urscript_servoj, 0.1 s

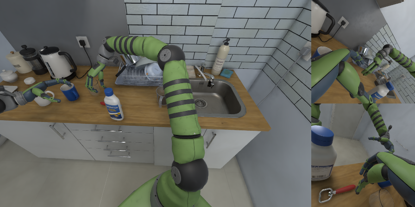R joints 21 41 32 69 3 73 -87, 688 -217 983, 0 10 -100, 0 100 10, 39, tips 15 14 147, 23 68 144, 6 68 144. L joints -7 55 -2 62 -113 -76 149, 696 -49 1052, -63 -75 -20, -77 64 -2, 104, tips 15 19 143, 23 -100 144, 6 -100 144. Torso joints 369. Camera 34 -55 1483, 51 -46 -73, -67 -74 0
servoj([0.3632, 0.7101, 0.5498, 1.2039, 0.0456, 1.2755, -1.5210]) # right
rq_move(170) # right
set_thumb([0.015, 0.014, 0.147]) # right
set_index([0.023, 0.068, 0.144]) # right
set_middle([0.006, 0.068, 0.144]) # right
servoj([-0.1141, 0.9579, -0.0312, 1.0847, -1.9793, -1.3204, 2.6030]) # left
rq_move(30) # left
set_thumb([0.015, 0.019, 0.143]) # left
set_index([0.023, -0.100, 0.144]) # left
set_middle([0.006, -0.100, 0.144]) # left
set_torso([0.369])

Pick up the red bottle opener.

servoj([0.3241, 0.7824, 0.5519, 1.1386, -0.0437, 1.4121, -1.6577]) # right
rq_move(169) # right
servoj([-0.1339, 0.9820, -0.0434, 1.0447, -2.0150, -1.3482, 2.6240]) # left
set_thumb([0.015, 0.018, 0.143]) # left
set_middle([0.006, -0.101, 0.144]) # left
